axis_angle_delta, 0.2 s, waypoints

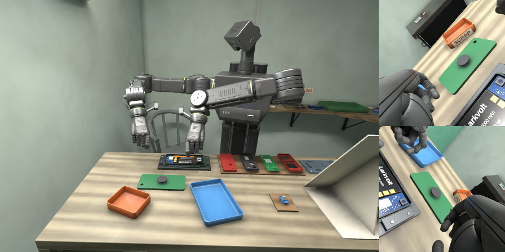R 505 -302 71, 0 0 -100, 78 63 -1, 7, tips 14 25 90, 15 53 91, 5 36 63, -8 33 56, -18 33 50. L 476 -129 63, 1 -1 -100, -99 -11 0, 27, tips 13 -12 91, 13 -66 91, 5 -37 62, -8 -34 55, -18 -33 50. Base. Camera 1083 74 441, -87 -30 -38, -34 94 2

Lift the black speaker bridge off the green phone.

right position: -0.1 0.0 0.0; rotation: 0.56 -0.69 -0.45 0.5; gripper: 0.7; thumb: 0.0 0.0 0.0; index: 0.0 0.0 0.0; middle: 0.0 0.0 0.1; ring: 0.0 0.0 0.0; little: 0.0 0.0 0.0
left position: -3.6 2.1 -0.5; rotation: 0.04 0.03 1.00 11.0; gripper: 2.7; thumb: 0.0 0.0 0.0; index: 0.0 0.0 0.1; middle: 0.0 0.0 -0.1; ring: 0.0 0.0 0.0; little: 0.0 0.0 0.0
